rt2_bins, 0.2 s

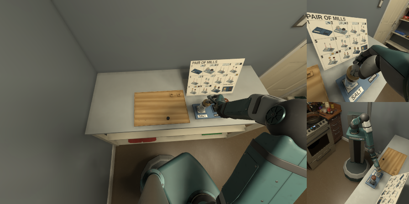R 495 389 183, -5 46 -88, 99 12 1, 19, tips 15 29 125, 24 62 126, 7 64 125. Base. Head 62 62. Camera -30 230 885, 22 42 -88, 88 -47 0

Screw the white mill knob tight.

0 128 129 128 94 123 165 188 128 123 128 128 131 128 128 134 129 128 128 128 128 128
